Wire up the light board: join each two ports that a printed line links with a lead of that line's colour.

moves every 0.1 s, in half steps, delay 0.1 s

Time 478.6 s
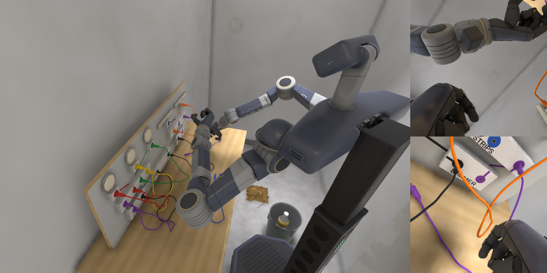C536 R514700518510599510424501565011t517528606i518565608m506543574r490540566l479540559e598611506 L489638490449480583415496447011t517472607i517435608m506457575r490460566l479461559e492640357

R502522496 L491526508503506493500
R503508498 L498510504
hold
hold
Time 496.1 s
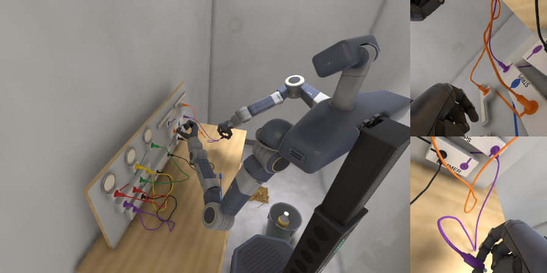C536 R528689513506600507426500567001t518535606i520557607m507545562r490543556l478541551e615610516 L470660496422482560439500420011t517472607i517435608m506457575r490460566l479461559e513673369

R472470498498444501500e519488506 L554490501501512502500
R470468499498444501500e519492506 L573486503500518500500
R471468501497444502500e512496504 L586486504500522500500
R471470501498444501500 L593492508500524500500
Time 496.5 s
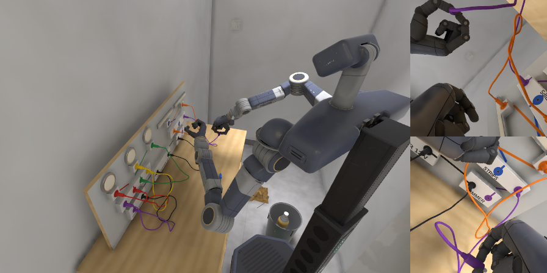C536 R522683512503600508407500536001t518535606i520557607m507545562r490543556l478541551e618607517 L482657497429481567431500427011t517472607i517435608m506457575r490460566l479461559e512671367

R470470499498444501500 L594500513500524500500
R470470499498444501500 L587508520500524500500
R472470498498442501500 L578518524500524500500
R472472498500444500500 L562522525501520502500
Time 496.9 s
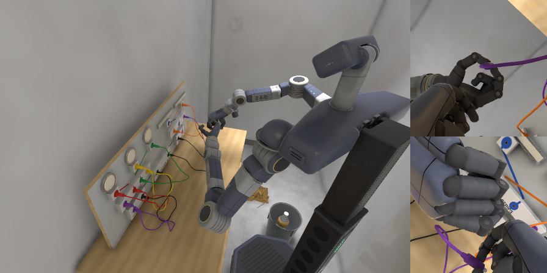C536 R515677513499600507400500495001t518535606i520557607m507545562r490543556l478541551e618612517 L502658501442481579420500441011t517472607i517435608m506457575r490460566l479461559e509670367

R474474498500448500500 L546524521501516502500
R479476498500454500500e455512480 L531520517500512500500
R483480497500462500500 L520514511500508500500
R489484498500474500500
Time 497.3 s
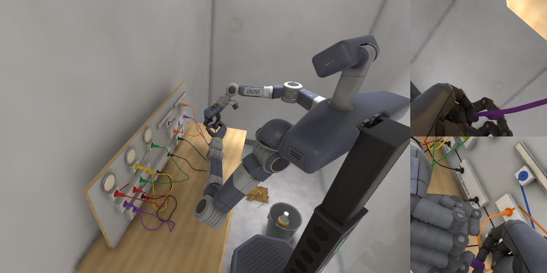C536 R508671512497600505410500457001t518535606i520557607m507545562r490543556l478541551e608618513 L511663506451480585413500450011t517472607i517435608m506457575r490460566l479461559e506668372

R496492498500484500500 L504502499
R499494498
R502498499
hold
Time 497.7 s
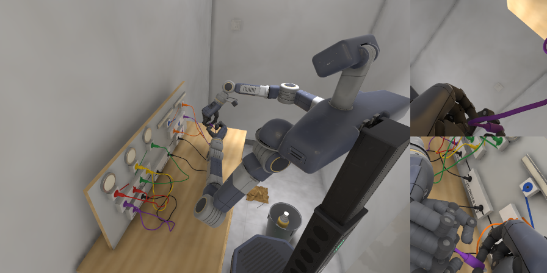C536 R507670512497600505413500450001t518535606i520557607m507545562r490543556l478541551e606618511 L511664506451480585413500451011t517472607i517435608m506457575r490460566l479461559e506668372

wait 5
L502500499
L503504501497498499500
L501506502497496499500
Rt502509497i501490494 L502506503t500496500i501505500
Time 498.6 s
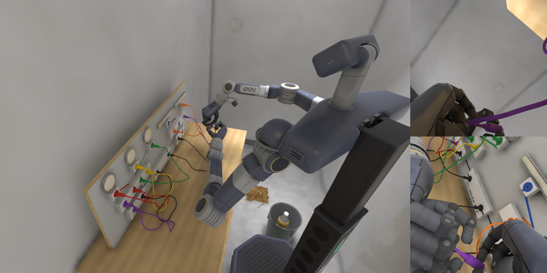C536 R507670512497600505413500451001t518535606i520557607m507545562r490543556l478541551e606618511 L511665506451482585414500450011t517472607i517435608m506457575r490460566l479461559e506669372

L501506502500498500500t500495500
L503504501499498498500i501505500
Rt501508497i502492495 Li500505500
Rt501504498i501494497 L503500501i500505500
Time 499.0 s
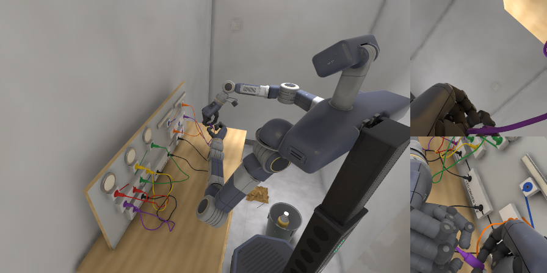C536 R507670512497600505413500451001t518535607i519556607m507545562r490543556l478541551e606618511 L511666507449482584414500448005t518467607i518439608m506457575r490460566l479461559e508670373

Rt501503499i501495498 Lt500498500i500505500
Lt500497500i501506500
Rt500504498 Lt500497500i501506500
Ri501496497 Lt500497500i501506499
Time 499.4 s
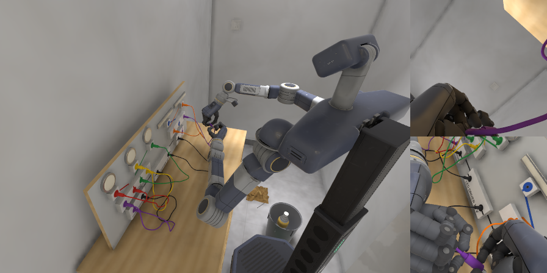C536 R507670512497600505413500451002t519534607i519556607m507545562r490543556l478541551e606618511 L511666507449482584414500448000t517465607i519445609m506457574r490460566l479461559e508670373

Lt500499499i500503498
Lt500494496i501507495m500500498r500500498l500499499
Lt501489494i502511492m500500497r500500497l501500497
Lt502488494i503512492m500500497
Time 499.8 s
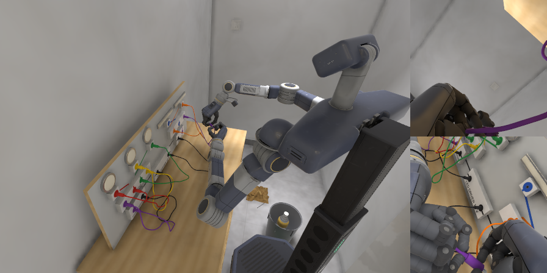C536 R507670512497600505413500451002t518534607i519556607m507545562r490543556l478541551e606618511 L511666507449482584414500448000t517464606i519447609m506457574r490459565l479461559e508670373

Lm500500497r500500497l501499497
Rt501505498i501495497 Lm500500497r500500497l501500497
Rt501506498i501494497 Lm500500497l500500498
Rt501507497i501493496 Lm500500497r500500497l500500498
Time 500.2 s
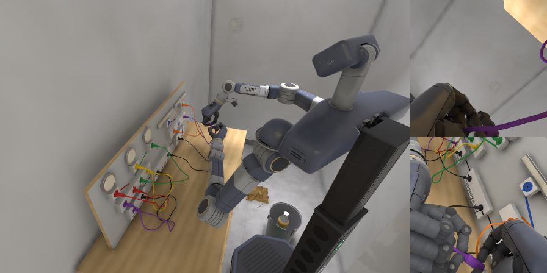C536 R507670512497600505413500451002t518534607i519557607m507545562r490543556l478541551e605618511 L511666507449482584414500448000t518464606i519448608m506457570r490460561l479461555e508670373

Rt501508496i501492495
Rt501509496i502491495 Lm500500497r500499497l500499498
Rt501510495i502490494
Lm500500497
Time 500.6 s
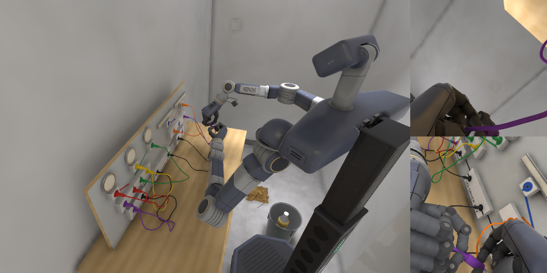C536 R507670512497600505413500451001t518535606i519557607m507545562r490543556l478541551e605618511 L511666507449482584414500448000t518464607i519448608m507457567r490459558l479460553e508670373

Lm500499498r500499499l500499499
hold
Rt501505498i501495497
R503498501t500499500i500499500 Lm500499499r499499499l500499499
Rt500498500i500501500
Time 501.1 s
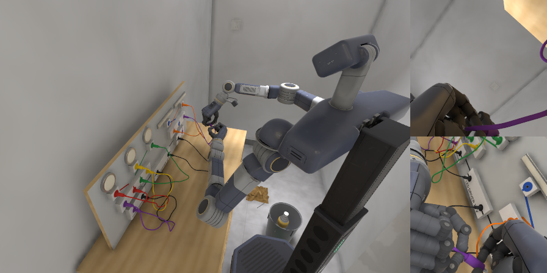C536 R507670512497600505413500451001t518535606i519557607m507545562r490543556l478541551e605618511 L511666507449482584414500448000t518464607i519448608m507456564r490458557l478459551e508670373

Rt500497500i500503500
R503492501t500496500i500504499
R501486502t500493500i499509499m500499503r500499502l500499501
R499478503t500494501i499508500m500499506r500500504l500499504
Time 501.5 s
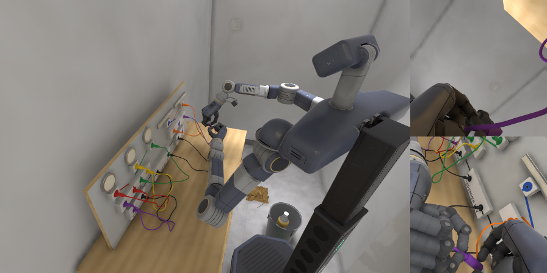C536 R507669513497600505413500451007t518531606i518561607m507545562r490543556l478541551e605618511 L511666507449483584415500448000t518464607i519448608m507455563r490458556l478458551e508670373

R499470506t499496500i499506501r500499504l500499503
R498470508t500501500i500499501m500500506r500498506l501499506 L502496499499498503500
R499476506m500500506r500498505 L499494503496496505500
R507474507500504500500i500498500m500499505r500499504 L500494507491492511500
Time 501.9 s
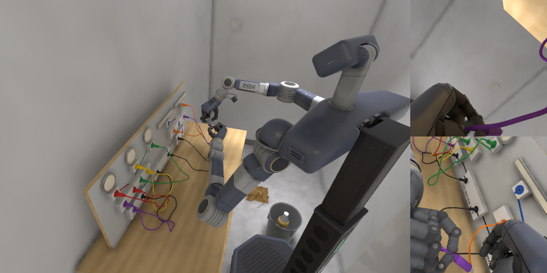C536 R506664514497600505413500451014t517527607i517567608m507544570r490541562l479540557e604615510 L511666507448482584415499447000t518464607i519448608m507455563r490458556l478458551e508671373

R520466511500508500500l500500502 L501500509485488517500
R533456516500516500500t500501500r500500502 L502508510479484522500
R546448521500524500500e552464525 L502518513471478528500
R552448522500526500500e560460524 L504532512465474530500e575550541
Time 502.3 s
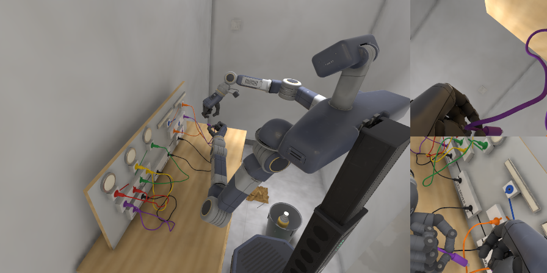C536 R509657517498600505410500456011t518528607i517565608m507543574r490541565l479540559e608612513 L510667509443485581421484441000t518464607i519448608m507455563r490458556l478458551e512674376

R553454520500526500500e560468519 L503546508462472529500
R546466514500522500500e551474513 L503554505461470527500
R533476509500516500500 L501560504459470526500
R519488504500508500500 L502562503457468525500
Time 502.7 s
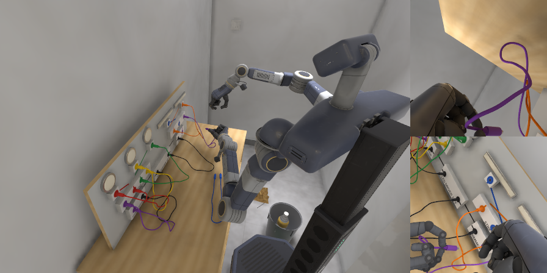C536 R521647522498600506403500475011t518529607i517565608m507543574r490540566l479540559e623603518 L509678512428493569444447437000t518464607i519448608m507455563r490458556l478458551e531685388

L501558504457468522500
L497554507459468521500
L492552510460470520500
L483544517464474515500
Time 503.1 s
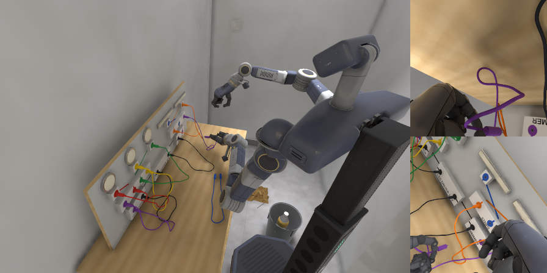C536 R522646522498600506403500478011t518529607i517565608m507543574r490540566l479540559e624603518 L508691513414499552469421448000t518464607i519448608m507455563r490458556l478458551e526682404

L468534524471478511500
L451522531479484508500
L435512540486490505500
L427506549
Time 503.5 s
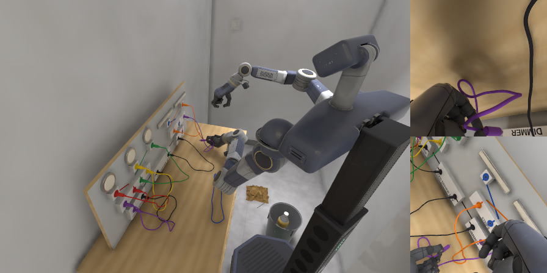C536 R522646522498600506403500477011t518529607i517565608m507543574r490540566l479540559e624603518 L501698517408501539482410460000t518464607i519448608m507455563r490458556l478458551e523676416

L427502553
L438500548499500498500
L453500540
L470500531
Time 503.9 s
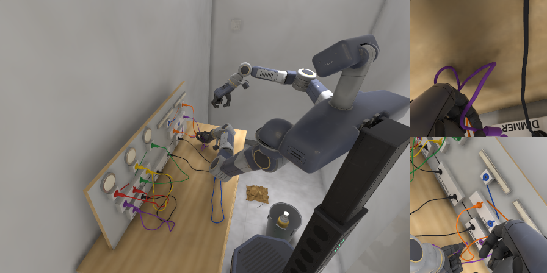C536 R522646522498600506403500477011t518529607i517565608m507543574r490540566l479540559e624603518 L485699528407501536484409462000t518464607i519448608m507455563r490458556l478458551e520668427

L482500520
L490498510
hold
hold
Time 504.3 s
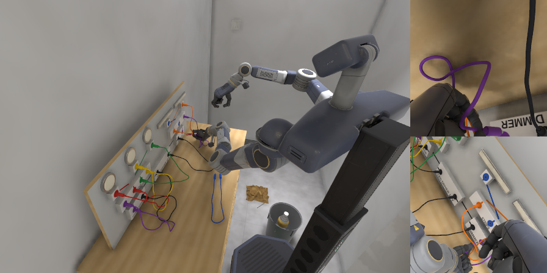C536 R522646522498600506403500477011t518529607i517565608m507543574r490540566l479540559e624603518 L480699534407501537484409462000t518464607i519448608m507455563r490458556l478458551e519664432

hold
hold
hold
R501498497
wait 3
L506498498502506503500
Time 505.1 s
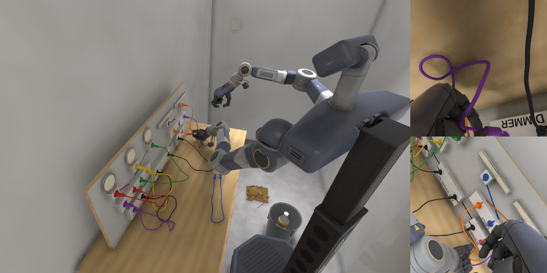C536 R522646522498600506403500477011t518529607i517565608m507543574r490540566l479540559e624603518 L480699533407502537484409462000t518464607i519448608m507455563r490458556l478458551e519664432

L510500498502514506500
L517500493502522510500
L520498494505528511500
L518498495505526511500
